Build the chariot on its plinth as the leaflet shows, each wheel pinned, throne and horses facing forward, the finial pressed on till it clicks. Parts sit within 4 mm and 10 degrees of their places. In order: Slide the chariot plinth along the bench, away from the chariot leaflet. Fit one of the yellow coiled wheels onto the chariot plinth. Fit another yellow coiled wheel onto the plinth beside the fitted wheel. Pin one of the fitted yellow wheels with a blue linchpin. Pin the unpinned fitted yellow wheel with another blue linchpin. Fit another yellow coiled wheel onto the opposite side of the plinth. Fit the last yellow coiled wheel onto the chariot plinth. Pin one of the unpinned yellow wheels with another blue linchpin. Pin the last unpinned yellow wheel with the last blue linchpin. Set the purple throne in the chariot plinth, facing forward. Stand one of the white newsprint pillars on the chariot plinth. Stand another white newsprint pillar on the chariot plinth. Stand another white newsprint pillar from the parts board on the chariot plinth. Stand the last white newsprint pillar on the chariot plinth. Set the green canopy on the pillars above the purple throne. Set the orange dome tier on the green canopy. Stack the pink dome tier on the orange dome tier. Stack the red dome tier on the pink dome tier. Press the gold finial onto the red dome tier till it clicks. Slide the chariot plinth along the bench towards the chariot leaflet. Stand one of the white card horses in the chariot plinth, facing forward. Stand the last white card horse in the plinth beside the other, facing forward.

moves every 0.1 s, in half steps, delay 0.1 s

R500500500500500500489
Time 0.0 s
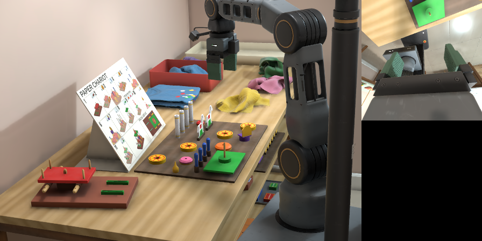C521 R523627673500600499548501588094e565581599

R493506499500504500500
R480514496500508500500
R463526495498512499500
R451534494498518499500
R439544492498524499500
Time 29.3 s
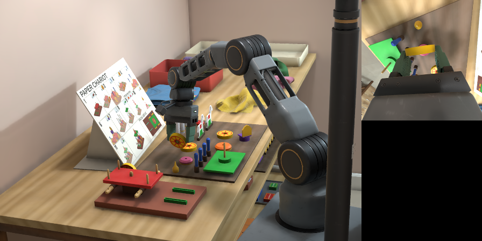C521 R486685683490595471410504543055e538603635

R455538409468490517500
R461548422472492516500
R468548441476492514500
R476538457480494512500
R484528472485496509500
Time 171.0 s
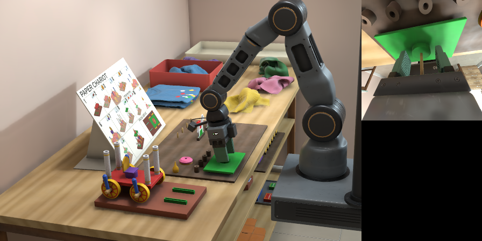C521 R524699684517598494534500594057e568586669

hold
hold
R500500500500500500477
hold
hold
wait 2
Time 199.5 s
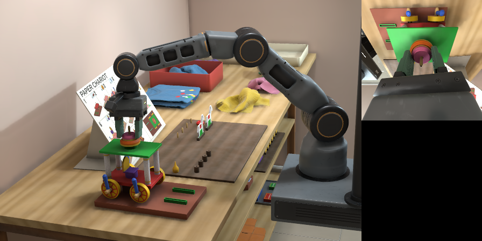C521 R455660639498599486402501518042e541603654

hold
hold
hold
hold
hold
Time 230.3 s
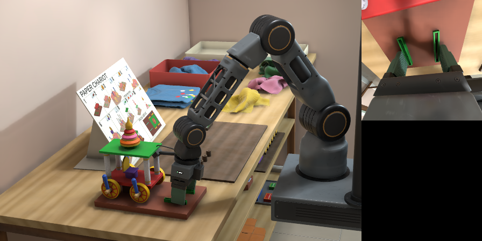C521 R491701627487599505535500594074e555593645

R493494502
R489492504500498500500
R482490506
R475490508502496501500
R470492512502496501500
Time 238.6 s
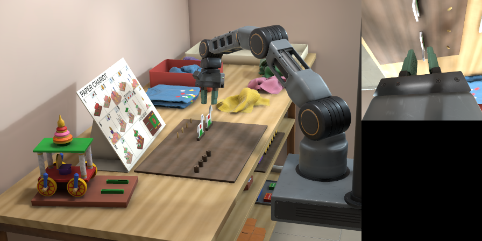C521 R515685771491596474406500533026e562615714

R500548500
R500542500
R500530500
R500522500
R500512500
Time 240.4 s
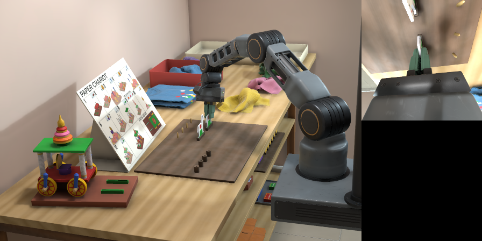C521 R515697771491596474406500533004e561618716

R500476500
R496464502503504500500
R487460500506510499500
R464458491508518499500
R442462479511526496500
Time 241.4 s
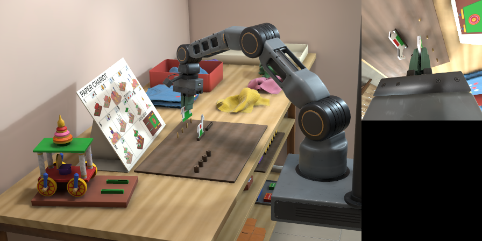C521 R491683755491599489421500562004e553609703

R425494421503526497500
R431498417503528500500
R433498414503528500500
R436498411502528501500
R440498409502530501500
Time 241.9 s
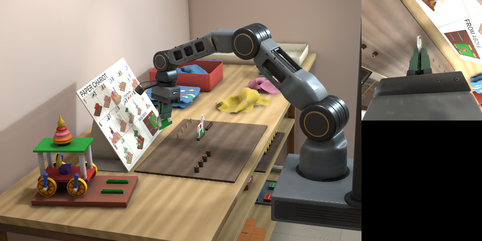C521 R472682732490599494439499579004e546608691

R447498407502530501500
R451498405503528503500
R454500401502528504500
R459498399501528506500
R463498397499528507500
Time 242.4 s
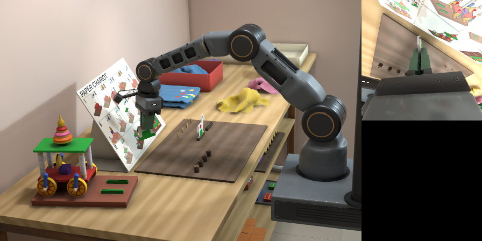C521 R459682706487599499463496593004e542605679

R467500398498526506500
R468500397498526506500
R469502395496526507500
R469506395497528510500
R470510398497528510500
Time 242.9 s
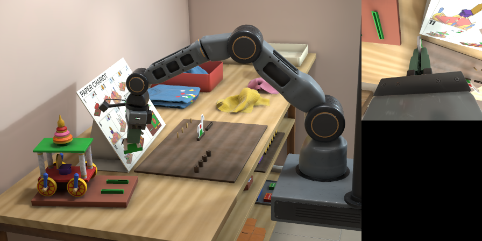C521 R451682678481598502487495599004e540604667

R469514405495526509500
R471518415495524509500
R476520429495522509500
R482520444495518506500
R488514464496512505500
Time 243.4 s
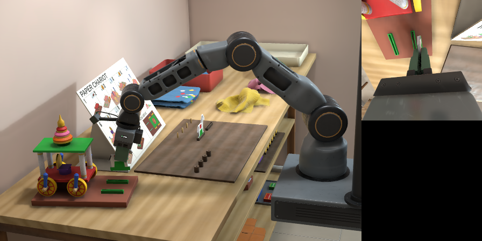C521 R444687657474597503509499600004e536607658

R494510479497508503500
R498506490499506502500
R500502497
hold
hold
hold
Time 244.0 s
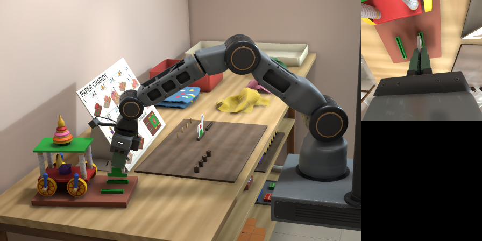C521 R443688654473596504513500599004e536608656

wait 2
R499506502500498500500
R497514503
R497516503
R499512502
R500510500
R501512498
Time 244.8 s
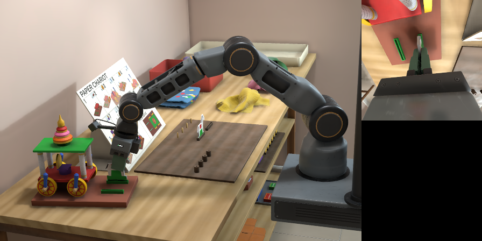C521 R443691655473596503512500599004e534609657

R501512498
R500510500
R500506500
hold
hold
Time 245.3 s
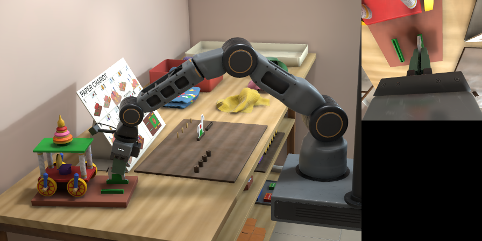C521 R443694654473596503512500599004e534610657

hold
hold
R500500503500500500511
hold
R500500500
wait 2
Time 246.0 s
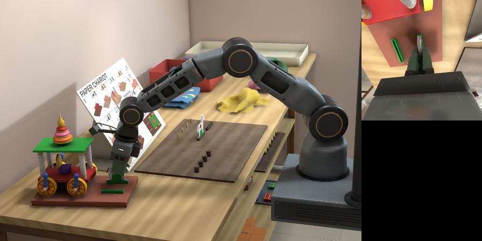C521 R443694654473596503512500599015e534610657

hold
hold
hold
hold
R500484500
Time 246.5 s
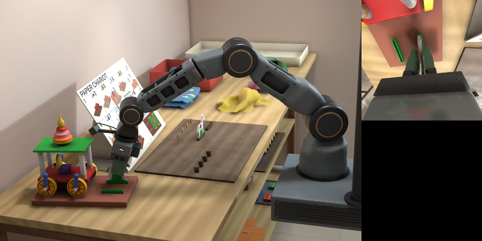C521 R443694654473596503512500599015e534610657

R500466500
R500450500
R502444501
R507430504499494502500
R516422508500488503511
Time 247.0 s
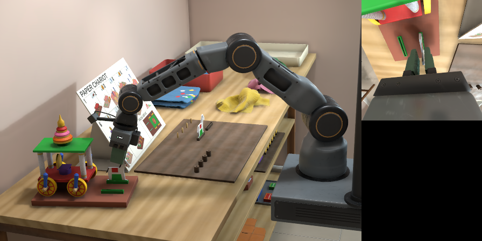C521 R443683655473596503512500599015e537607657

R528422528503478503500
R536434550504470501500
R532462575504468498500
R522490593506466492500
R519510603506466489500
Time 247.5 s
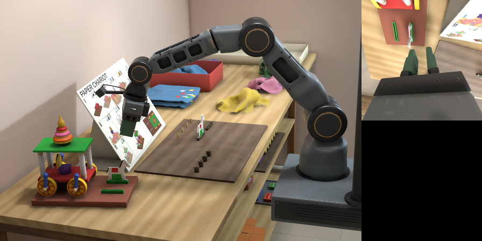C521 R451667670473596499485497599026e547598664

R522520603504468488500
R527522600504468488500
R533526599503468490500
R541524595502468491500
R551522593501468493500
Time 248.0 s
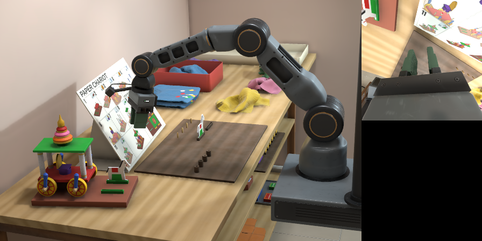C521 R459673697483598495456497590026e545600675

R557520588499468494500
R561516583499468494500
R566514580498466496500
R570514578497466497500
R577512573496468499500
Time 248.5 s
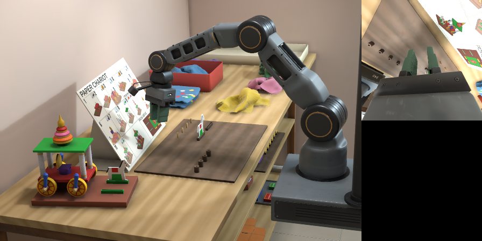C521 R475677719489599488431501572026e551600685

R580510570494468501500
R582510567494466501500
R582510564495466503500
R575510556493468505500
R564508552493470505500
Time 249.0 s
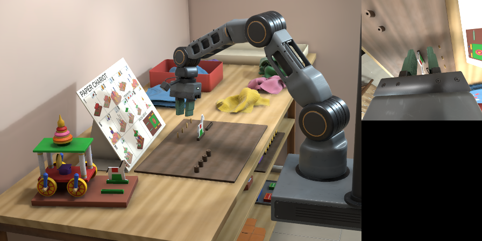C521 R496680737491597480413502549026e559599694

R549508545493474505500
R538506539496480505500
R527504530497486503500
R518504522499492502500
R508502512
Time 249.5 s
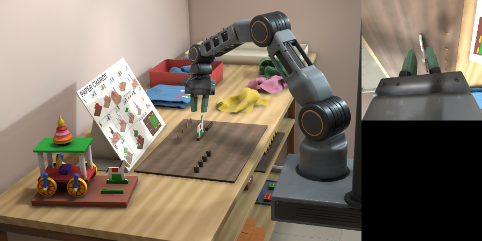C521 R506682747491596474406500533026e561601699

hold
R498498499500500500500
R498500499
R500500500
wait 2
R500512500
R500526500
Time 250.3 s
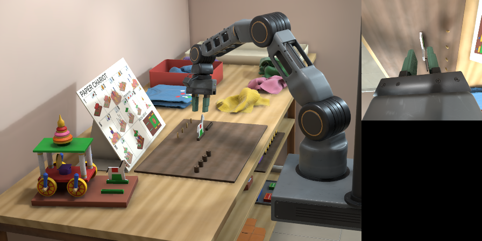C521 R506682747491596474406500533026e561601700

R500540500
R500548500
R500548500
R500540500
R500530500
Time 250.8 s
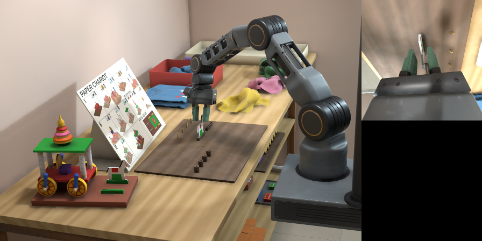C521 R506693747491596474406500533026e559605703

R500522500
R500512500
hold
hold
R500500500500500500474
hold
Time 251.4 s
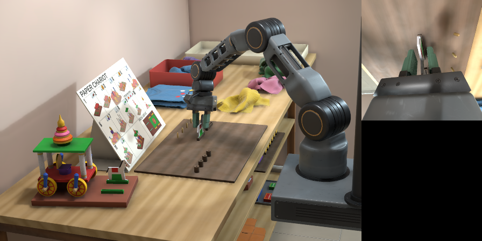C521 R506697747491596474406500533026e558606704

hold
hold
hold
hold
hold
hold
